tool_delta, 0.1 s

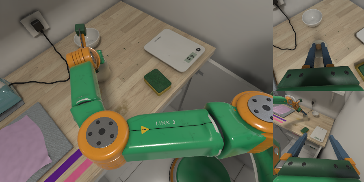R 351 166 326, -77 50 40, 40 -12 91, 80. L -194 424 390, -19 72 67, 96 1 27, 20. Camera 1434, -8 86 50, 100 9 0

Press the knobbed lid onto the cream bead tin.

R500501501500500500500 L494501504499498499491
